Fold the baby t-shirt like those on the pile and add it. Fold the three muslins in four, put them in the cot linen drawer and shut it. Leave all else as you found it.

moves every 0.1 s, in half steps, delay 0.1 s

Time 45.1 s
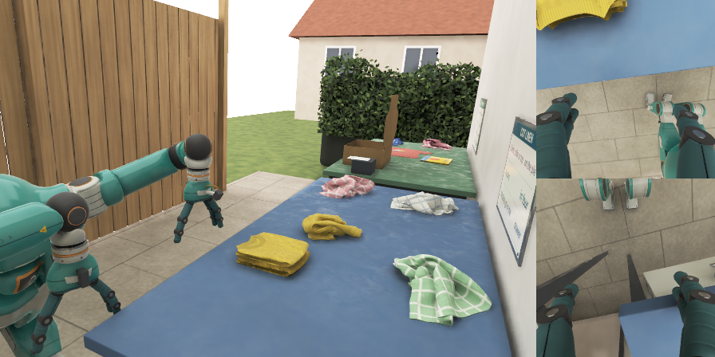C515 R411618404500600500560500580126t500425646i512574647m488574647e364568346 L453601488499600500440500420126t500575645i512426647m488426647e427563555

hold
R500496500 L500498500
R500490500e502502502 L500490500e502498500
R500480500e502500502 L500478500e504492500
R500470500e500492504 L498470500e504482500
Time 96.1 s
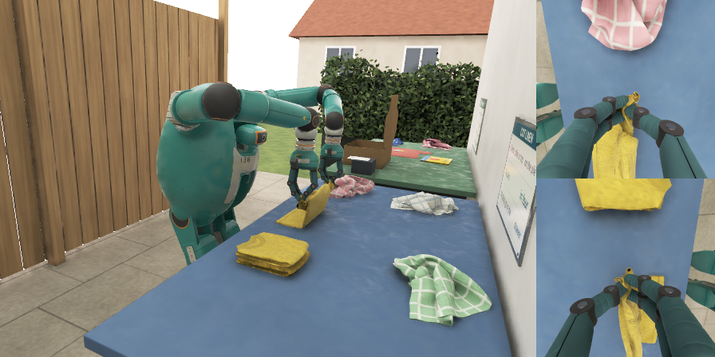C515 R530586521500600500411500545000t500494646i512506647m488506647e472513475 L564592600500600500590500456000t500507646i512496648m488494645e564512671

R531532482 L525522487
R532530484 L527522487
R530530485 L525522487
R530532485 L526522489
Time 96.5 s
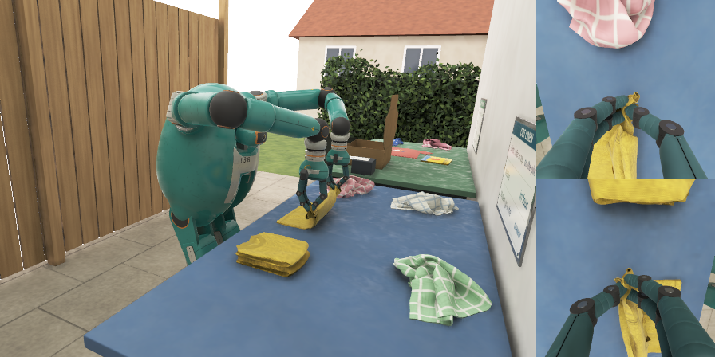C515 R536592517500600500411500545000t500494646i512506647m488506647e475516477 L569596597500600500590500456000t500507646i512496648m488494645e565514668

R530530485 L525522487502502499500
R530530485 L525522487
R530530485 L525520487
R530528485 L525520487
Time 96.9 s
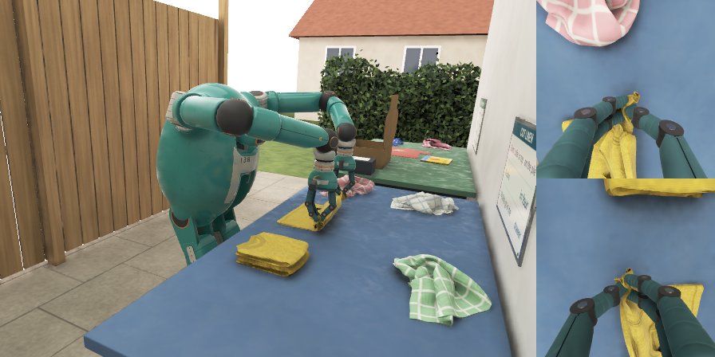C515 R543600514500600500411500545000t500494646i512506647m488506647e480522479 L576602594500600501589501455000t500507646i512496648m488494645e566519663

R529528483 L525520487
R529528486 L525520487
R527526487 L525520487
R523522488 L520516490
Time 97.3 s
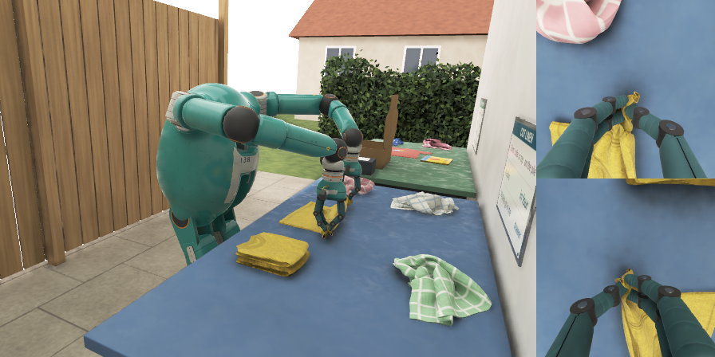C515 R549605511500600500411500545000t500494646i512506647m488506647e483526482 L580606592500600501589501455000t500507646i512496648m488494645e567521660

R516516492 L514510493
R508508494 L507504496
L502502499
hold
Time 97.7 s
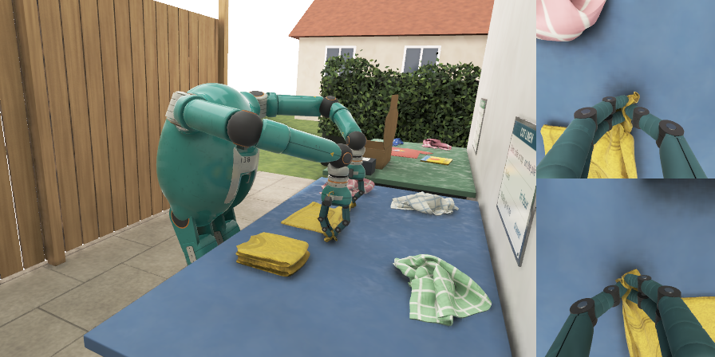C515 R552608509500600500411500545000t500494646i512506647m488506647e485529484 L583608590500600500589500455000t500507646i512496648m488494645e567523658

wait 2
E500508
E500532
E500565
E500593
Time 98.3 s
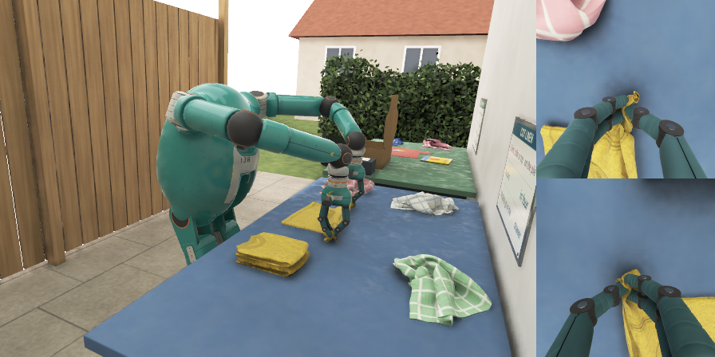C515 R552608509500600500411500545000t500494646i512506647m488506647e485529484 L583608590500600501589500455000t500507646i512496648m488494645e567523658

E500606
E500599
E500573
hold
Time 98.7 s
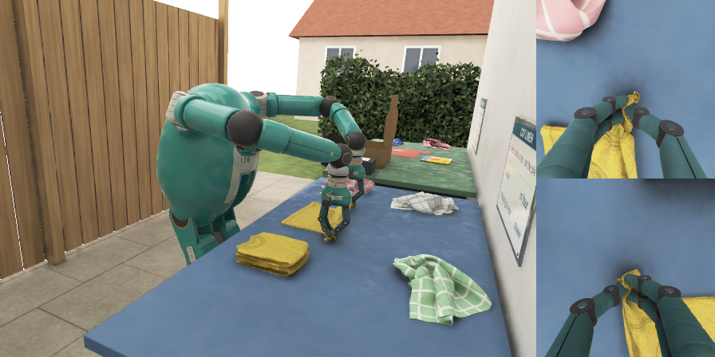C515 R552608509500600500411500545000t500494646i512506647m488506647e485529484 L583608590500600501589500455000t500507646i512496648m488494645e567523658

hold
hold
hold
hold
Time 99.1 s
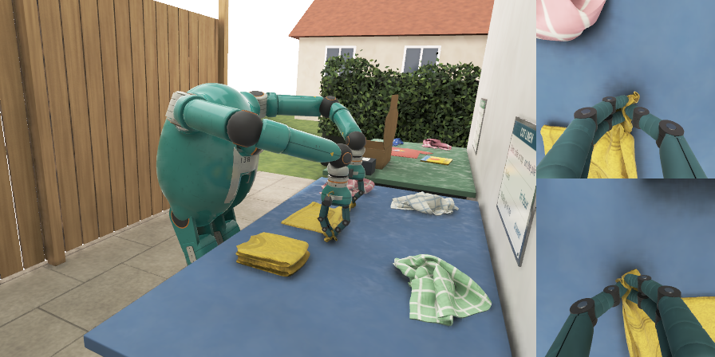C515 R552608509500600500411500545000t500494646i512506647m488506647e485528484 L583608590500600501589500455000t500507646i512496648m488494645e567523658

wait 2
Rt500523486i500483491m500483491 Lt500479488i500518490m500512494
Rt500506494i500497496m500497496 Lt500495495i500503496m500500499
Rt500486498i500513499m500514499 Lt500513499i500485499m500486501
Rt500480500i500519500m500519500 Lt500519500i500480499m500481501
Rt500477501i500521501m500521501 Lt500521501i500478500m500480502
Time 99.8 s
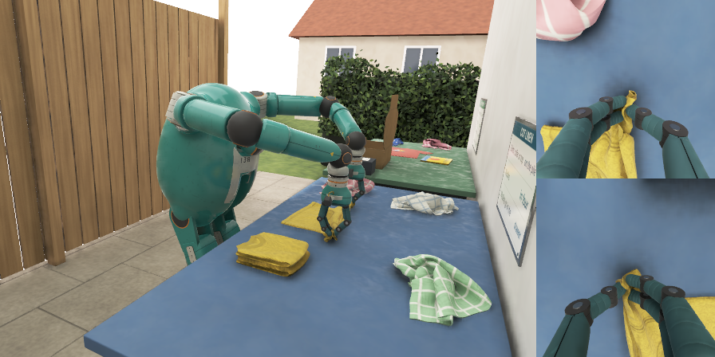C515 R552608509500600500411500545013t500485645i512515646m488515646e485528484 L583608590500600501589500455014t500516645i512486646m488484646e567523658

Rt500487501i500511501m500512501 Lt500512501i500487500m500490501
Rt500496500m500504500 Lt500504500i500495500
hold
Lt500499500
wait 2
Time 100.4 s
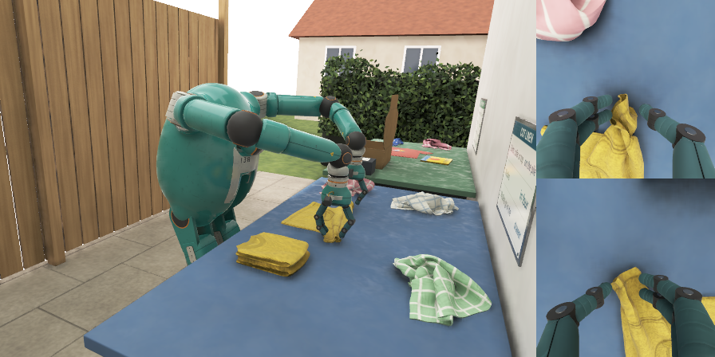C515 R552608509500600500411500545036t500473645i512526647m488526647e485528484 L583608590500600501589500455036t500527645i512474646m488474647e567523658

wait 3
R499494503 L500494500
R496486502e499484498 L498486501
R495472503 L495474503
R490462503 L494462505
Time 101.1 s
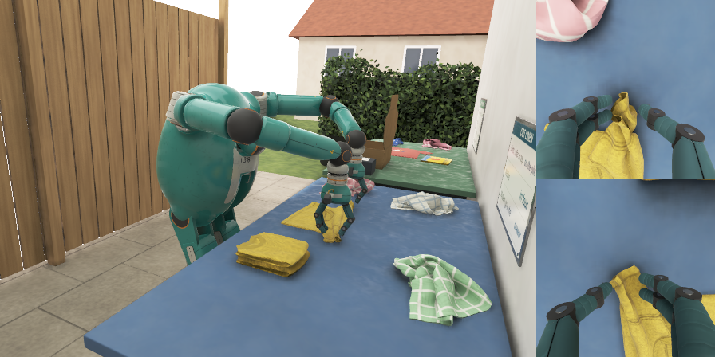C515 R551606509500600500411500545036t500473645i512526647m488526647e485527483 L583606591500600501589500455036t500527645i512474646m488474647e567523658

R488454504 L494456505e497470513
R488454504 L494454505e496468511
R491454504 L491456504
R489454505 L493456504
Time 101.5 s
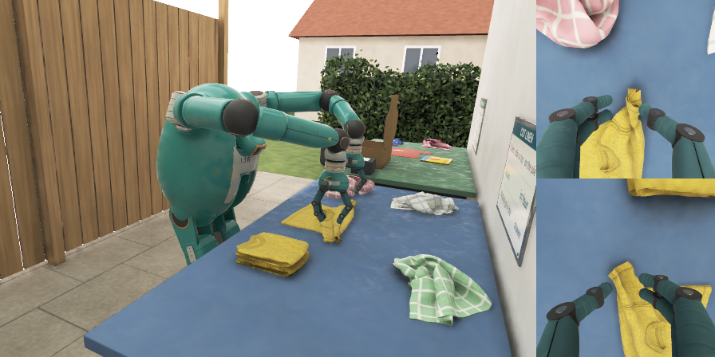C515 R549596510500600500411500545036t500473645i512526647m488526647e482521481 L581596592500600500589500455036t500527645i512474646m488474647e567517661

R490460503 L494462505
R492468502 L496468504
R495482503 L497480504
R498492501
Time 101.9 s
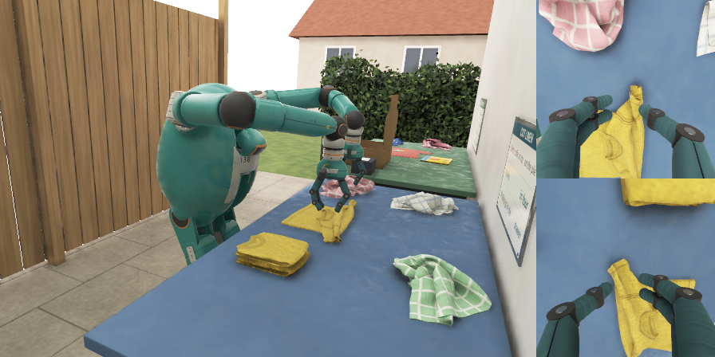C515 R547588511500600500411500545036t500473645i512526647m488526647e480517480 L580588593500600501589500455036t500527645i512474646m488474647e566512663

hold
hold
R487504515 L487504496500502500500
R474510533 L471508492500504500500
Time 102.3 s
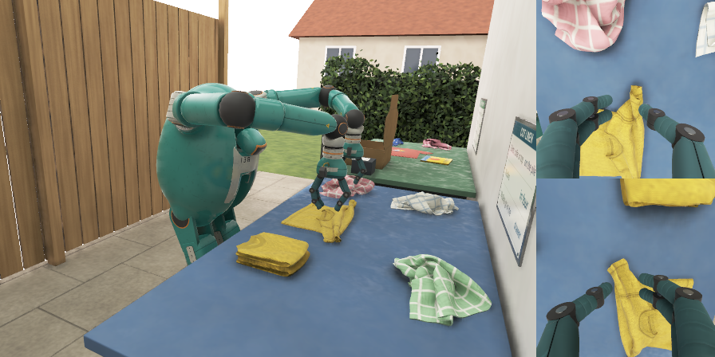C515 R547588511500600500411500545036t500473645i512526647m488526647e480517480 L580588593500600501589500455036t500527645i512474646m488474647e566512663

R460518549 L456514488500508500500
R452522560e496498497 L446520487500510500500
R449524564 L445522488500510500500
R454522559 L449522488498512501500
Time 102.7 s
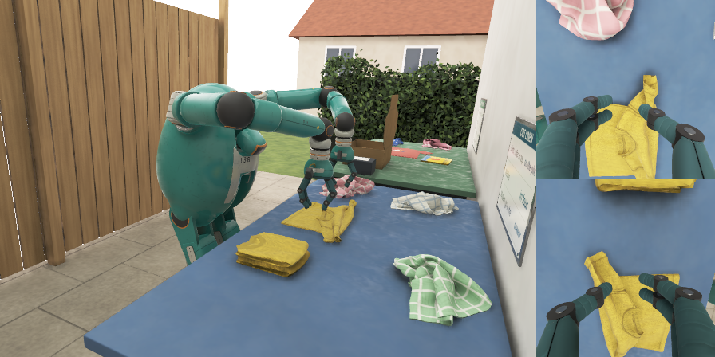C515 R538592523500600500411500545036t500473645i512526647m488526647e479517479 L570592590500600501586500449036t500527645i512474646m488474647e566513662

R458524555 L453522488498512501500
R462526548 L457522490500512500500
R467526541 L464522491500510500500
R472524534 L470522493500510500500
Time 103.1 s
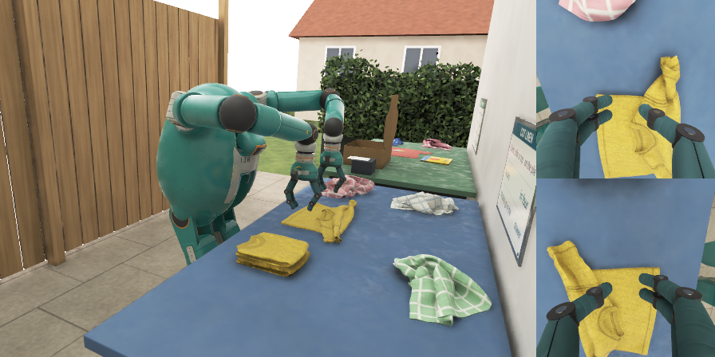C515 R528598535500600500411500545036t500473645i512526647m488526647e481520480 L559597588500600500581500441036t500527645i512474646m488474647e567516658

R480524528 L477524494500512500500
R486526521 L480524496500512500500
R490526512 L488524499e501508488
R495526507 L493524499500504500500
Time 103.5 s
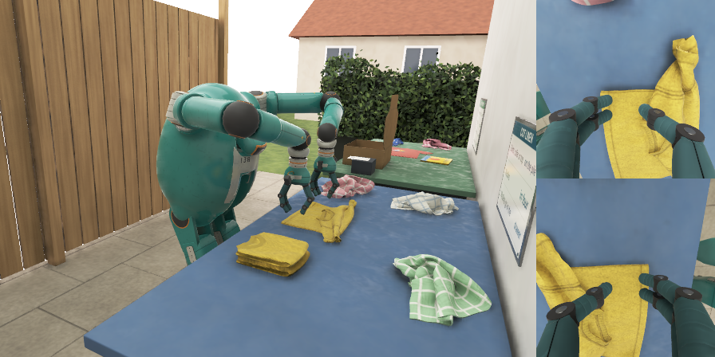C515 R524603540500600500411500545036t500473645i512526647m488526647e482524481 L554602587500600500576500436036t500527645i512474646m488474647e567519656

R498526505 L495526498500502500500
R497526504 L496528500
R499526503 L497528499
R499526503 L497526499
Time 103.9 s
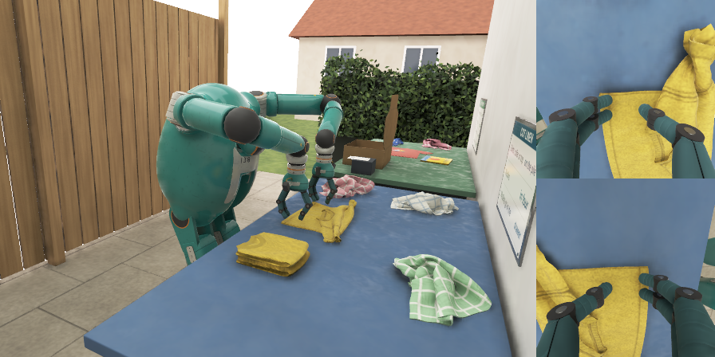C515 R524609541500600500411500545036t500473645i512526647m488526647e483527482 L553608586500600500576500435036t500527645i512474646m488474647e567522654

R498524501 L498522501
R500516500 L500516500
R500508500
hold
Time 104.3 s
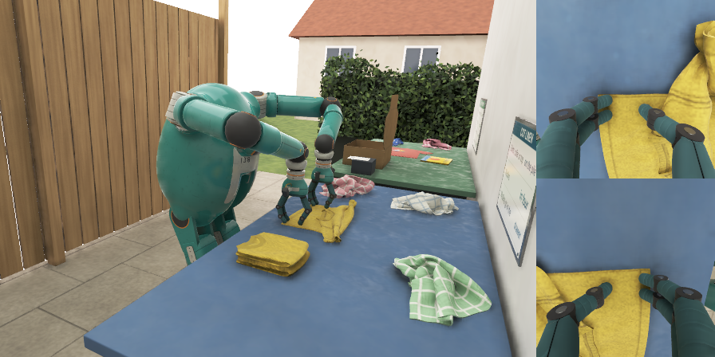C515 R523612541500600500411500545036t500473645i512526646m488526646e484529483 L553611586500600500576500435035t500527645i512474646m488474647e567524654

L500502500
hold
Rt500504500i500496500m500496500 L500502500t500496500i500504500m500504500
Rt500505500i500495500m500495500 L500504500i500505500m500505500
Rt500505500 L500506500t500495500
Rt500505500i500496500m500496500 Lt500495500i500505500m500504500
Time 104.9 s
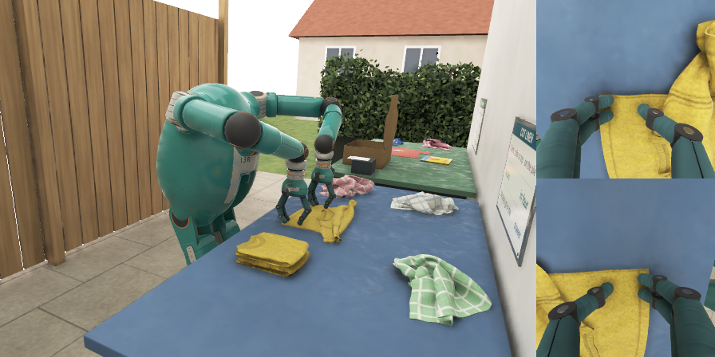C515 R523612541500600500411500545031t500476645i512523646m488523646e484529483 L553612587500600500576500435031t500524645i512477646m488476646e567524653

Rt500505500i500496500m500496500 Lt500495500i500505500m500504500
Rt500505500i500496500m500496500 Lt500495500
Rt500505500i500496500m500496500 Lt500495500i500504500m500504500
Rt500505500i500496500m500496500 Lt500495500i500504500m500503501
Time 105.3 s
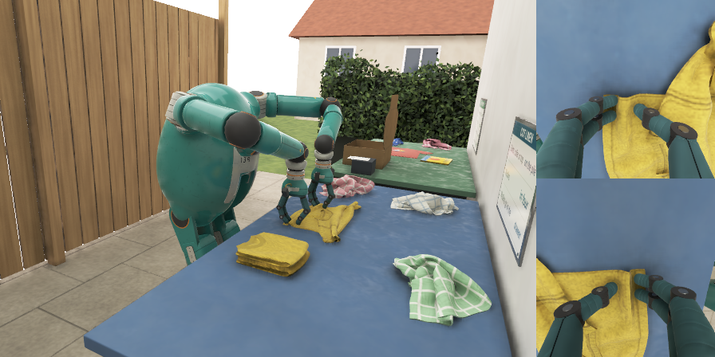C515 R523612541500600500411500545021t500481645i512519646m488519646e484530483 L553612586500600500576500435021t500519645i512482646m488481646e567524653

Rt500505500i500496500m500496500 Lt500495500i500504500m500503501
Rt500505500m500496500 Lt500496500i500504500m500503501
Rt500505500i500496500m500496500 Lt500495500i500504500m500504500
Rt500505500m500496501 Lt500495500i500504500m500504500
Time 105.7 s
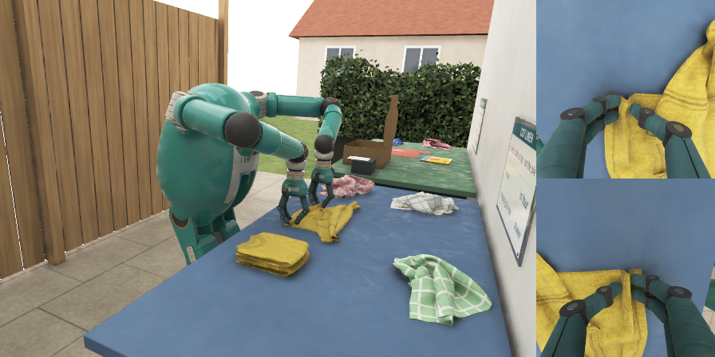C515 R523612541500600500411500545010t500487645i512514646m488514646e484530483 L553612586500600500576500435010t500513645i512487646m488485646e567524653

Rt500505500i500496501m500496501 Lt500495500i500504500m500504500
Rt500505500i500496501m500496500 Lt500495500i500504500m500504501
Rt500505500m500494500 Lt500495500i500505500
Rt500506500i500494500m500494500 Lt500495500i500505500m500504500
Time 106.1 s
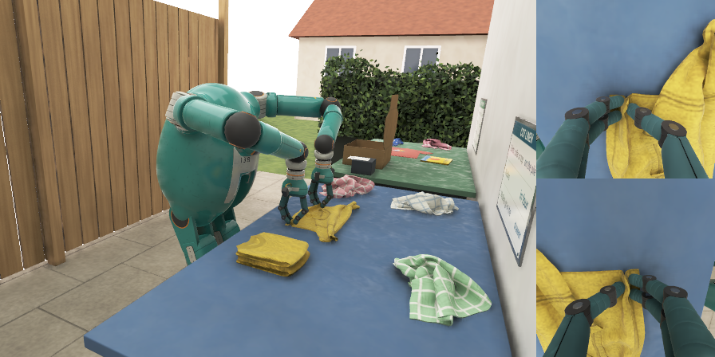C515 R523612541500600500411500545003t500491646i512511647m488511647e484529483 L553612586500600500576500435001t500508646i512491647m488489646e567524653

Rt500501499i500494499m500494499 Lt500495500i500505500m500505500
Ri500496499m500493499 Lt500499499i500506499m500505500
R501502497i500498499m500492499 L501504502i500507499m500506500
R509486496498502501500e504484503 L507490501501498502500i500502499m500507500
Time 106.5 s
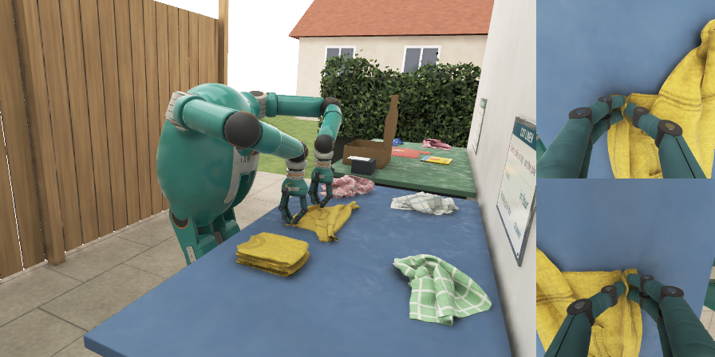C515 R523612541500600500411500545001t500490647i512509647m488508648e484529483 L553611586500600500576500435000t500507647i512492648m488490647e567524653

R517466494500504500500t500507497i500495498m500495497e504472503 L514470497500494500500m500507499
R523442493500506500500t500517493i500487495m500489494 L521444494499490498500i500503499m500505499
R523428493500508500500t500524487i500481491m500483490 L523428493500490500500t500488495i500511496m500508496
R526420494500508500500t500525485i500481490m500481489 L525422492500488500500t500480489i500517492m500515492
